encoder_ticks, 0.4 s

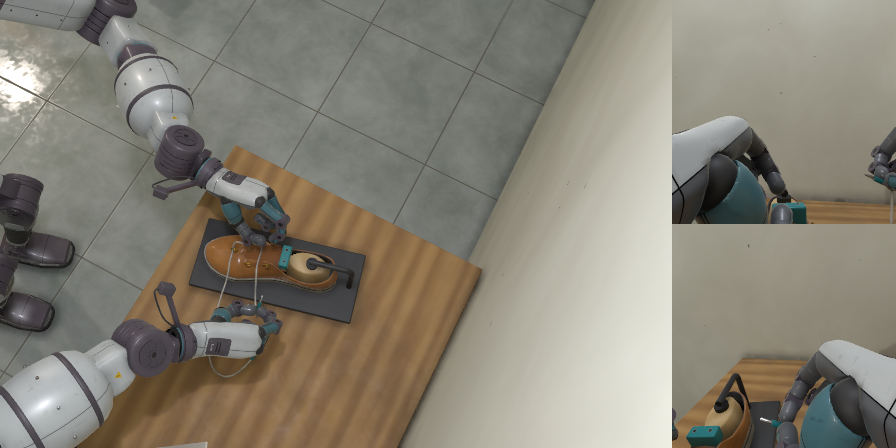R joints 113 60 -102 110 36 -29 109, 797 -171 139, 20 64 -74, 97 -23 7, 0, tips 24 48 133, 29 67 136, 9 56 79. L joints 58 31 -48 111 -14 -38 88, 788 -33 128, 57 -59 -58, -78 -15 -61, 3, tips 24 -42 133, 27 -75 135, 9 -54 93. Torso joints 431. Base. Camera 934 -517 1613, -2 35 -94, 98 19 5
3328,2733,883,3295,2454,1724,3289,0,24,48,133,29,67,136,9,56,79,2703,2396,1505,3314,1883,1618,3049,3,24,-42,133,27,-75,135,9,-54,93,431,0,0,2048

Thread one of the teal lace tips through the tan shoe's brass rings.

3294,2663,896,3295,2404,1667,3347,0,26,56,129,30,59,130,9,56,79,2700,2381,1504,3298,1869,1626,3051,3,24,-41,133,26,-75,136,9,-54,93,431,0,0,2048
